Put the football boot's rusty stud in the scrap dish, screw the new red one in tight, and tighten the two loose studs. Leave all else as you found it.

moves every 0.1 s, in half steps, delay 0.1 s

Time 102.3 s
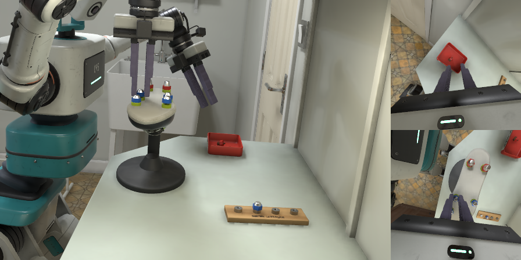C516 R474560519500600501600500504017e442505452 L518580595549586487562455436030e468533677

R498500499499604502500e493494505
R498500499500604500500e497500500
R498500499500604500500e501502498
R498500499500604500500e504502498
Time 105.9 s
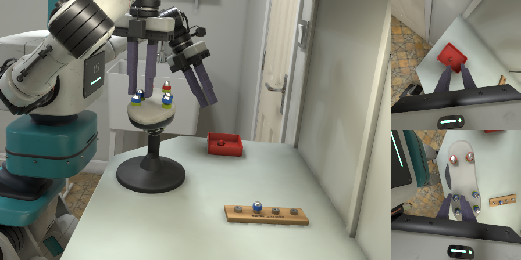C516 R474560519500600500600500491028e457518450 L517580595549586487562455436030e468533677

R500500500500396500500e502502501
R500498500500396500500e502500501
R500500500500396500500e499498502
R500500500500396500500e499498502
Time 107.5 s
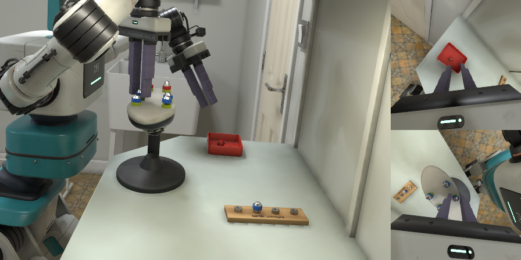C516 R474560519500600500427500568028e458520450 L517580595549586487562455436030e468533677

R500500500500500500500
hold
hold
hold
R500500500500508500493
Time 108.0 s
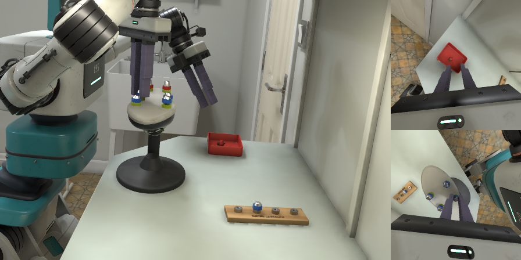C516 R474560519500600500427500568017e458520450 L518580595549586487562455436030e468533677

R500500500500544500500
R500500500500584500504e479478497
R500500500500602500500
R500500500500604500500e473474501
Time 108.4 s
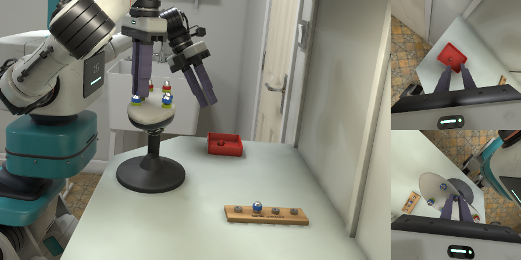C516 R474560519500600500463500593017e455516450 L517580595549586487562455436030e468533677

R500500500500604500500
R500500500500604500500e472476502
R500500500500604500500
R500500500500604500500e473474503
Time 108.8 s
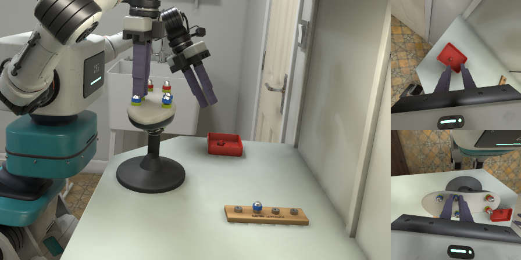C516 R474560519500600500541500591017e449511450 L517580595549586487562455436030e468533677

R498500499500604500500
R498500499500604500500e471476506
R498500499499604502500
R498500499499604502500e470474511
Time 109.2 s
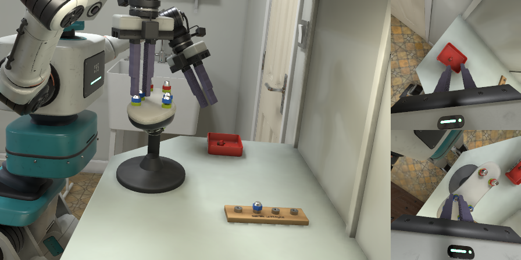C516 R474560519500600500590500543017e444507451 L517580595549586487562455436030e468533677

R498500499500604500500
R498500499500604500500e486488504
R498500499500604500500e503500500
R498500499499604502500e504502498
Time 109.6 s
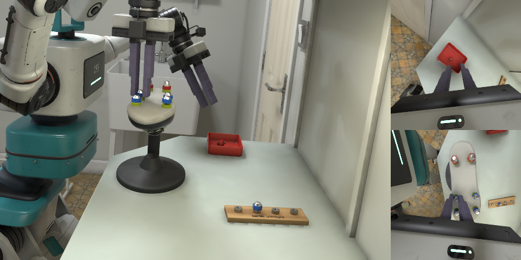C516 R474561519500600500590500455017e439503453 L518580595549586487562455436030e468533677

R498500499500606500500e500502500
R498500499500606500500e500500500
R498500499502604501500e500498500
R498500499502604501500e499498502
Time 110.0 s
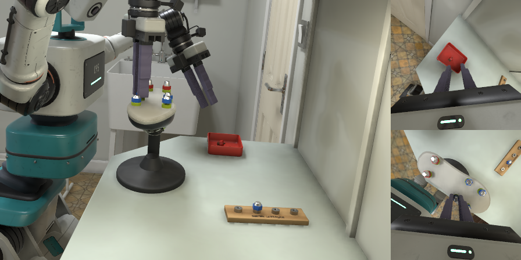C516 R474561519500600500529500404017e439502453 L518580595549586487562455436030e468533677

R498500499499604502500e499500502
R497500500499604502500e504502501
R497500500500604500500e504504498
R497500500500604500500e501502498
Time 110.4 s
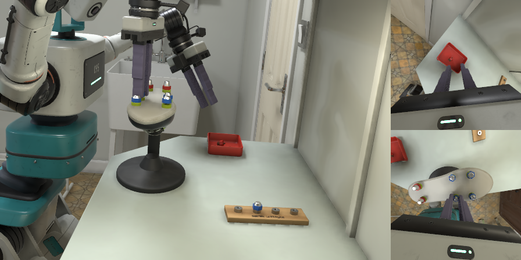C516 R474561519500600500461500408017e439503453 L518580595549586487562455436030e468533677

R497500500502604501500e500500500
R497500500502598501500
R497500500500560500500
R499500502499520502500
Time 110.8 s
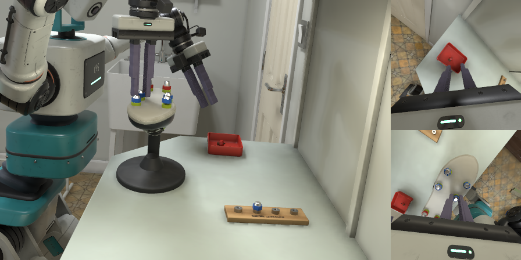C516 R474561519500600501407501463017e438502453 L518580595549586487562455436030e468533677

hold
hold
R499500502500498500511
hold
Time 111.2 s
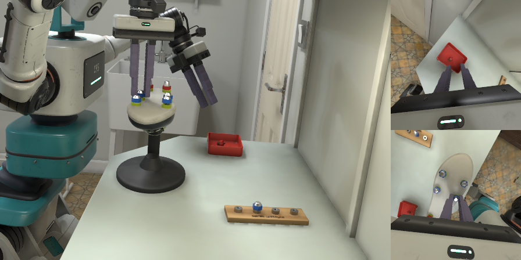C516 R474561519500600500404500471017e438501454 L518580595549586487562455436030e468533677

hold
hold
hold
R500500500
R501500498500492500500
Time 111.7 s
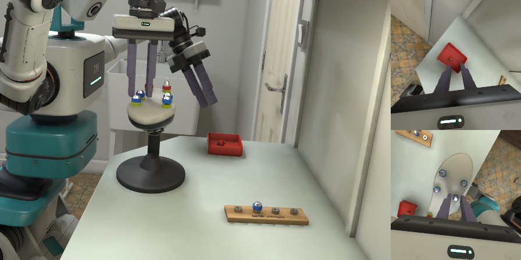C516 R474561519500600500404500471028e438501454 L517580595549586487562455436030e468533677

R501500498500454500500
R500500500500412500500
R500500500502394501500
R500500500500392500500e528526489
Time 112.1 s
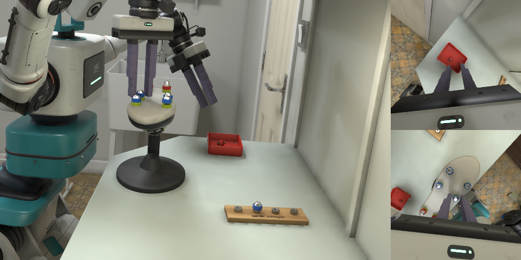C516 R474561519500600500427500432028e443506451 L517580595549586487562455436030e468533677

R500500500500392500500
R500500500500392500500
R500500500500392500500e525524495
R500500500500392500500
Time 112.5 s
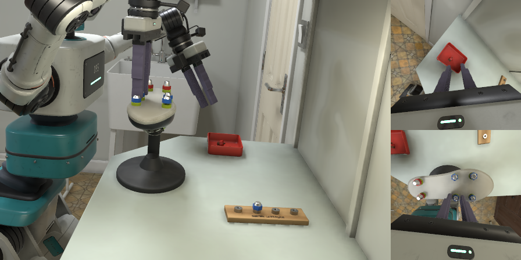C516 R474561519500600500491500400028e448510450 L517580595549586487562455436030e468533677

R500500500500392500500
R500500500500392500500e525524498
R500502500500392500500
R500502500500392500500e526524501
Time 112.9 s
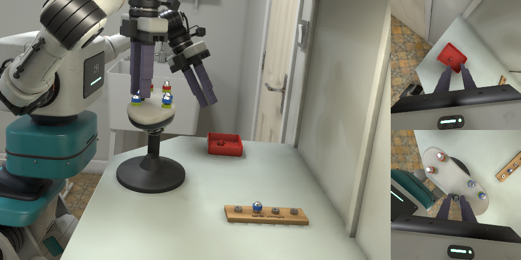C516 R474560519500600500575500434028e455517450 L518580595549586487562455436030e468533676

R500500500500390500500e511510502
R500500500500390500500e504504501
R500500500500392500500e502502501
R500500500500392500500e497496500
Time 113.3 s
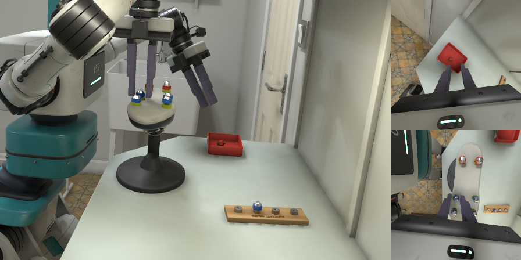C516 R474561519500600500599500512028e457519450 L517580595549586487562455436030e468533677

R500500500500392500500e500498500
R500500500500392500500e502500501
R500500500500392500500e502502501
R500500500500398500500e503502503
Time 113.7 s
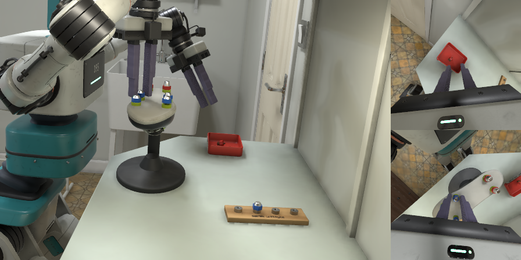C516 R474561519500600500566500575028e457519450 L517580595549586487562455436030e468533677

R500500500500438500500
R500500500500480500500
hold
R500500500498500499472
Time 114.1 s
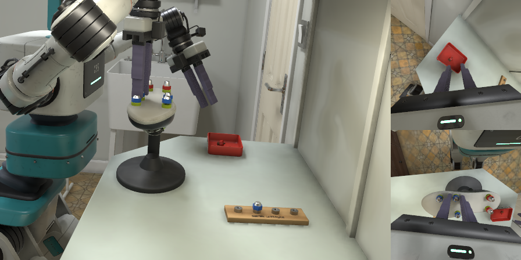C516 R474561519500600501523499597028e457520450 L517580595549586487562455436030e468533677

hold
hold
hold
hold
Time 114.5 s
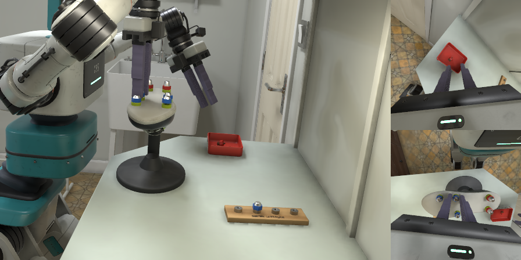C516 R474561519501600500523500597017e458519450 L517580595549586487562455436030e468533677

hold
R500500500502508501500
R500500500502546501500
R500500500500586500500e477478499
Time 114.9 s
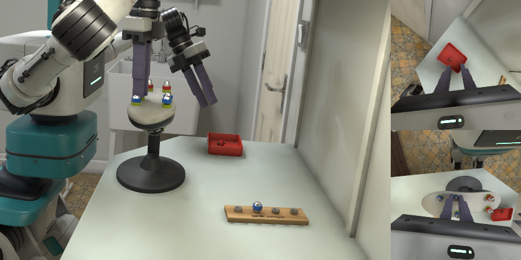C516 R474561519500600500525500597017e457519450 L517580595549586487562455436030e468533677

R498500499500604500500
R498500499500606500500e472474499
R498500499500606500500
R498500499500606500500e472474502
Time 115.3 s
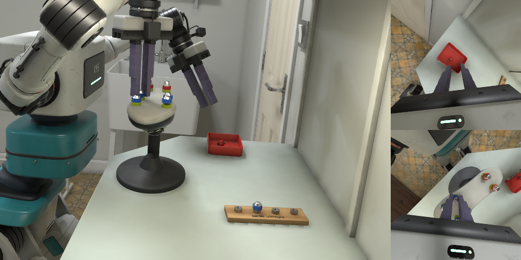C516 R474561519500600500583500555017e452514450 L518580595549586487562455436030e468533677

R498500499500606500500
R498500499500608500500
R498500499500608500500e471474506
R498500499500606500500
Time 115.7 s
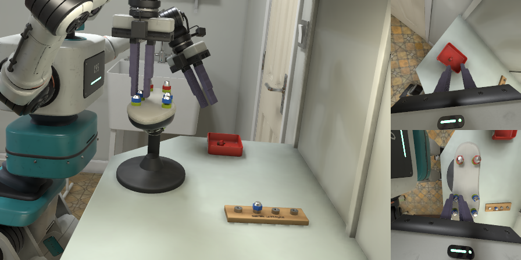C516 R474561519500600500597500476017e446509450 L518580595549586487562455436030e468533677

R498500499500606500500e468472509
R498500499499606502500
R498500499499606502500e485486508
R498500499500606500500e494498500
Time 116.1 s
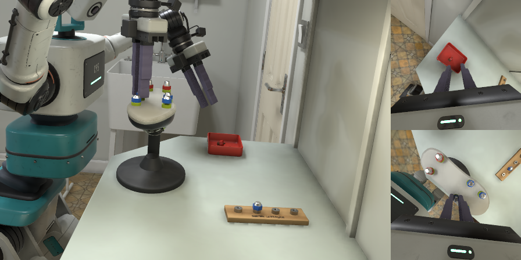C516 R474561519500600500549500413017e440503453 L517580595549586487562455436030e468533677

R498500499500606500500e497498500
R498500499500608500500e499498502
R498500499500608500500e503502500
R497500500500600500500e501502498
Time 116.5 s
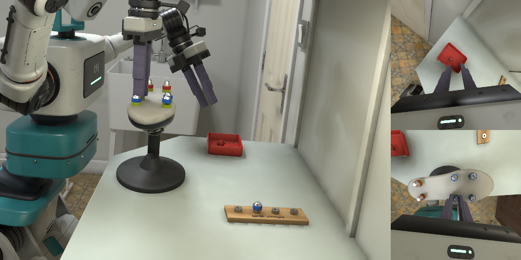C516 R474561519500600500469500405017e439502453 L518580595549586487562455436030e468533677

R497500500500560500500
R497500500500520500500
hold
hold
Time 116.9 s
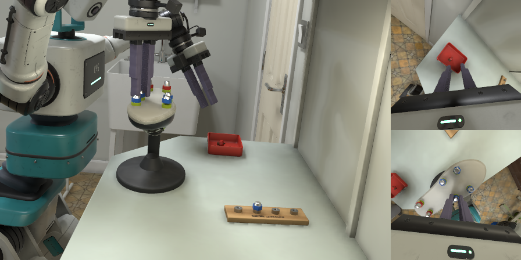C516 R474561519501600500429501430017e439502453 L518580595549586487562455436030e468533677

R497500500502510501500
R497500500502522501500
R497500500499526502500e504502501
R497500500499524502500e513508498
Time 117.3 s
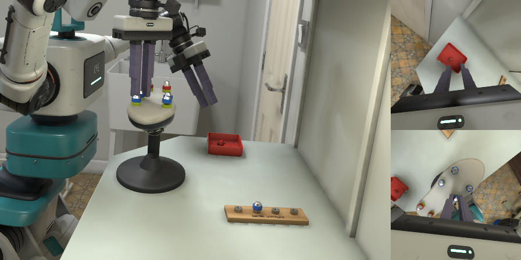C516 R474561519500600500421501438017e439502453 L518580595549586487562455436030e468533677

R497500500502524501500
R497500500500526500500
R497500500500526500500
R498500499500526500500
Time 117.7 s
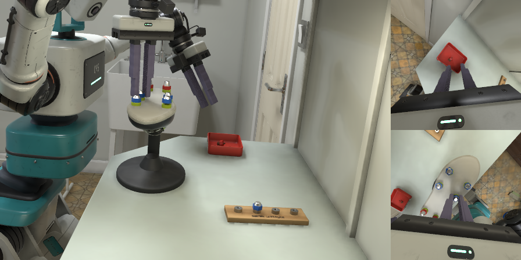C516 R474561519500600500412500452017e439503453 L518580595549586487562455436030e468533677

R500500500500500500500
hold
hold
hold
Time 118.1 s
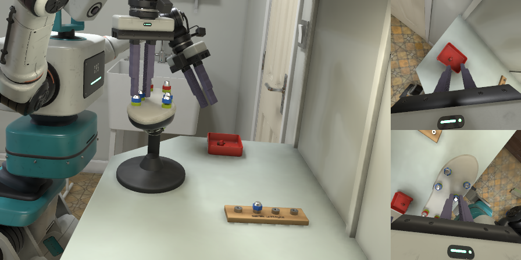C516 R474561519500600500411500455017e439503453 L517580595549586487562455436030e468533677

hold
R498500499500500500511
hold
R500500500500502500500
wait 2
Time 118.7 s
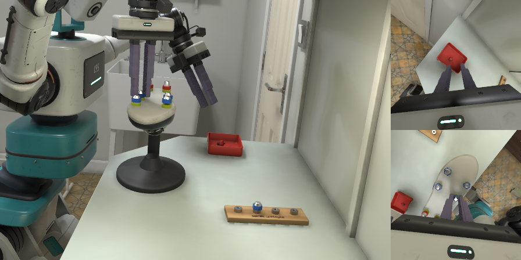C516 R474561519501600500411500455028e439503453 L517580595549586487562455436030e468533677

R500500500
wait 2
R500492500500484500500
R500484500500464500500
R500474500500440500500
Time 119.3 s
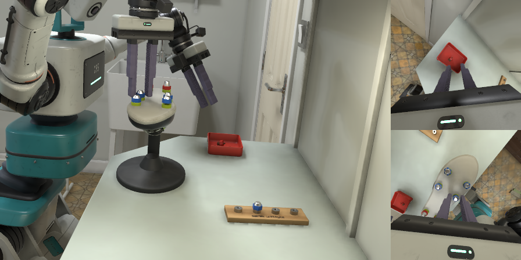C516 R474560519501600500415501448028e440503453 L517580595549586487562455436030e468533677

R501468498499416502500
R507472495499402502500e524514500
R509482492500398500500e524518497
R512492489500396500500e528526492
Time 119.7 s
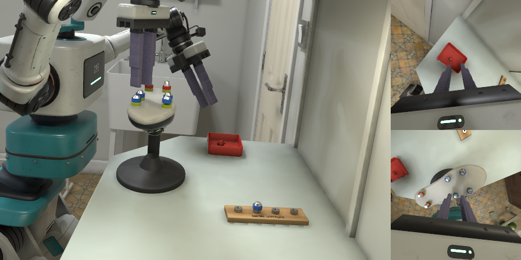C516 R475554518500600500455500410028e444505453 L517580595549586487562455436030e468533677

R516498487500394500500e531530492
R516500487500394500500e531530492
R516500487500396500500e518520494
R516502487500396500500e507510495
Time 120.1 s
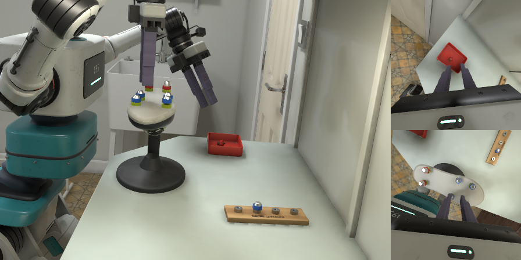C516 R478553516500600500534500406028e450512451 L518580595549586487562455436030e468533676

R515502486500396500500e500504494
R515500486500394500500e495500496
R516500487500394500500e494498498
R516500487500394500500e497500497
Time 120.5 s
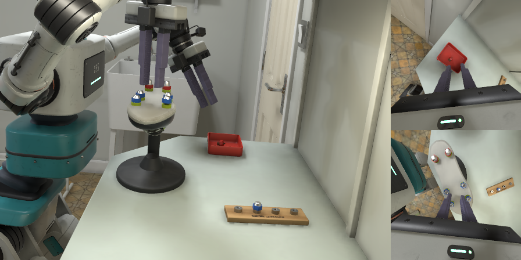C516 R481553513500600500592500460028e451513450 L517580595549586487562455436030e468533677

R516500487500396500500e497502497
R516502487500396500500e494500498
R516500487498394499500e494496498
R516500487500394497500e497498497
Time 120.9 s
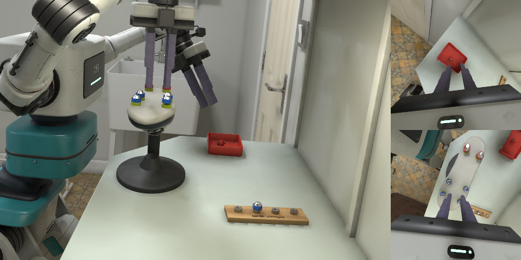C516 R485553510499600500592500538028e450513449 L517580595549586487562455436030e468533677

R516500487500396500500e497500497
R515502486500400500500e497500500
R513500491500406500500e500502500
R509500492500428500500e501502498
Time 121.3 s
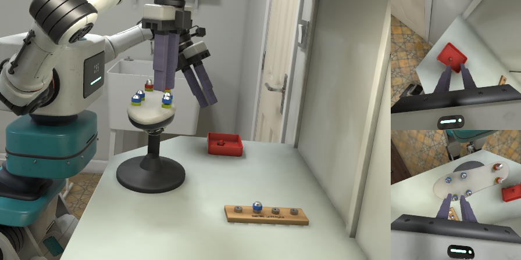C516 R489553507500600500529500596028e449513449 L517580595549586487562455436030e468533677

R507500495500454500500e494494500
R504500495498478499500e493492502
R500500500
R500502500500500500500
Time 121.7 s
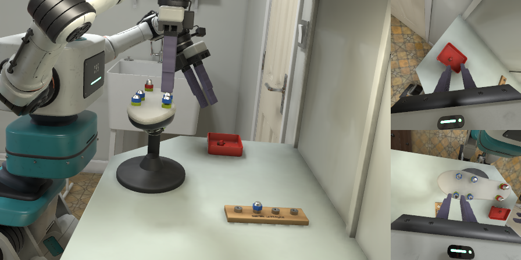C516 R490553506500600500499500600028e449512449 L517580595549586487562455436030e468533677

hold
R500500500
hold
hold
R500506500
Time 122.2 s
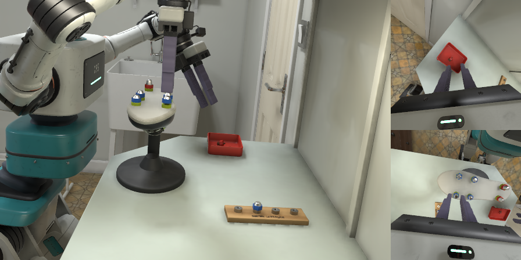C516 R490553506500600500499500600028e449513449 L517580595549586487562455436030e468533677

R500514500
R500522500
R500524500
R500520500500502500500
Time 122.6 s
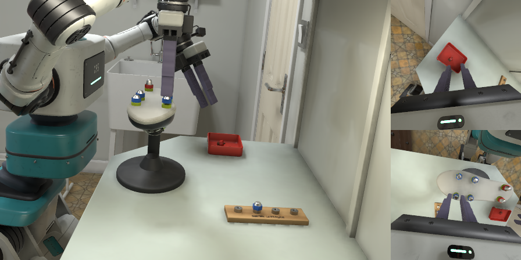C516 R490557506500600500499500600028e449514448 L517580595549586487562455436030e468533677

R500514500
hold
hold
R500500500500500500472
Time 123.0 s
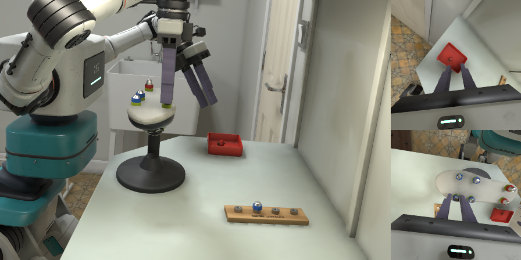C516 R490559506500600500500500600028e449515447 L517580595549586487562455436030e468533677

hold
hold
hold
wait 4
R500500497500544500500e487488502
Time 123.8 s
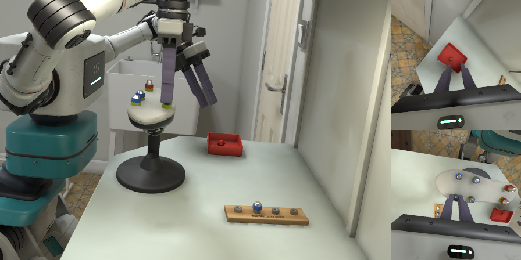C516 R490559506500600500500500600017e449515447 L517580595549586487562455436030e468533677

R500500497500588500500
R500500497500602500500
R500500497500602500500e481476507
R500500497500604500500
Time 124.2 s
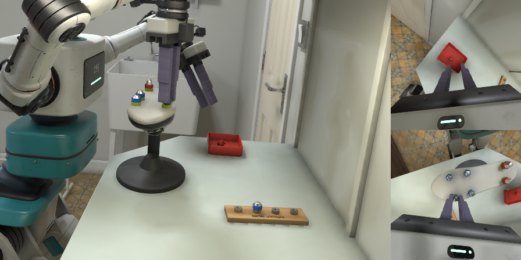C516 R490559506500600501558500581017e445511448 L518580595549586487562455436030e468533677

R500500497499604502500e480476511
R500500497499604502500
R500500497498604499500e478476513
R500500497498604499500e485482508
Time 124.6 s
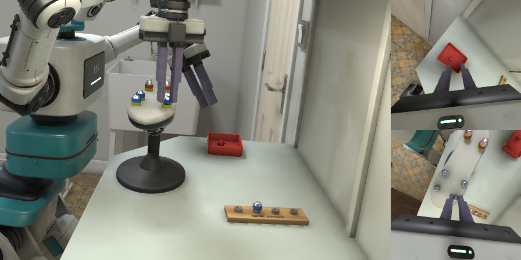C516 R490559506500600500599500516017e441506451 L517580595549586487562455436030e468533677

R500500497500604500500e496494502
R500500497500604500500e500500500
R500500497499604502500e503502500
R500500497499604502500
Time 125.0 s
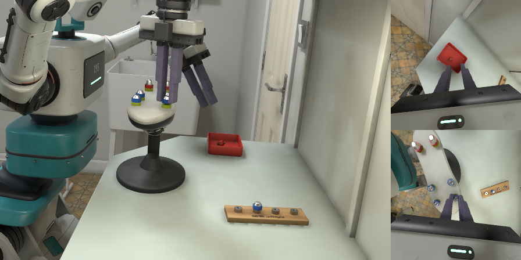C516 R490560506500600500581500441017e441505451 L517580595549586487562455436030e468533676

R498500499500604500500e500500500
R498500499498604499500e501502498
R498500499500604500500e500500500
R498500499500604500500e500502500
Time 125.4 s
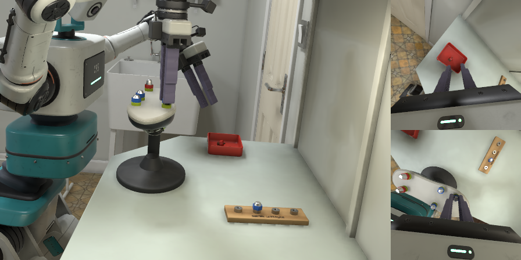C516 R490560506500600500524500403017e440505451 L518580595549586487562455436030e468533677

R498500499500604500500
R498500499499602502500e502500501
R498500499500602500500
R498500499502602501500e500500497
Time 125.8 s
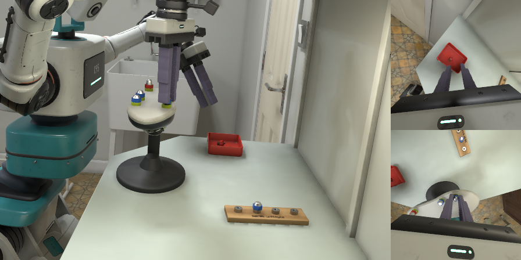C516 R490560506500600500440500420017e439504451 L518580595549586487562455436030e468533676

R498500499500604500500e505504497
R498500499499604502500
R498500499500596500500e503502500
R498500499500558500500
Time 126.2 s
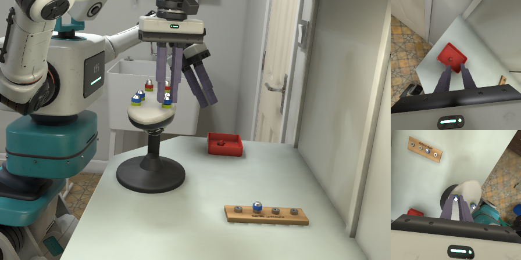C516 R490560506500600500401500487017e440505451 L518580595549586487562455436030e468533677

hold
R498500499500504500500
hold
hold
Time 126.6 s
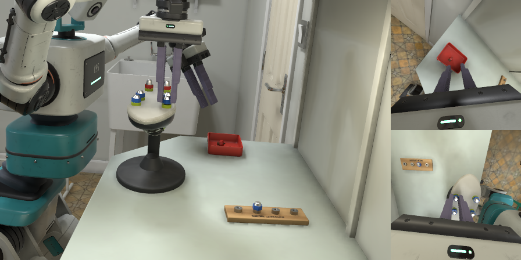C516 R490560506501600500400501504017e440505451 L518580595549586487562455436030e468533677

R498500499499498502511
hold
hold
hold
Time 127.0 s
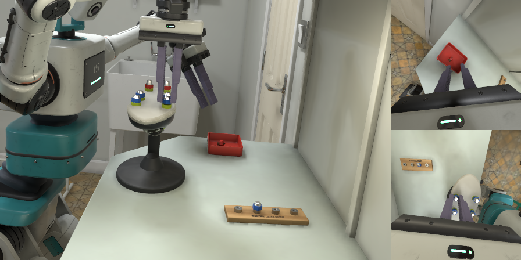C516 R490560506500600500400500504028e440505451 L517580595549586487562455436030e468533677

R500500500500492500500
R502500501500456500500
R502500501500416500500
R501500498502398501500
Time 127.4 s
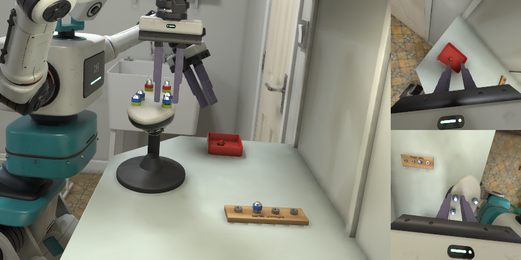C516 R490560506500600499402500480028e443507450 L517580595549586487562455436030e468533677

R501500498502396501500
R500500500500396500500
R500500500501396498500e514518493
R499500502500396500500
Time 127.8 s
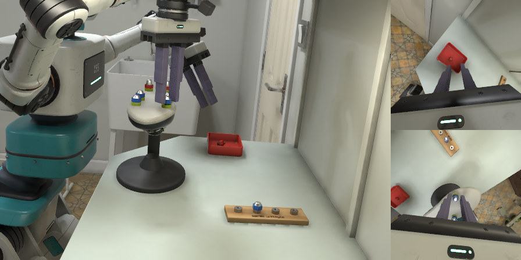C516 R490560506500600500438500422028e446512448 L517580595549586487562455436030e468533677

R500500500500396500500
R500500500500396500500
R500500500500396500500e514518496
R500500500500396500500
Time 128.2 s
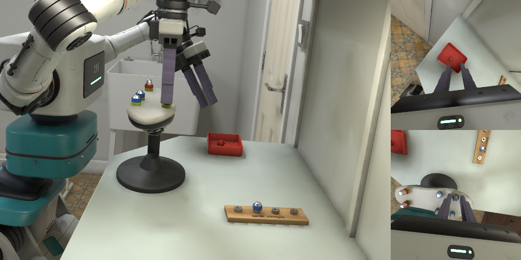C516 R490559506500600500514500401028e450516447 L517580595549586487562455436030e468533677

R500500500500396500500e504506498
R500502500500396500500e500500500
R500500500500396500500e497498500
R500500500500394500500e500502500
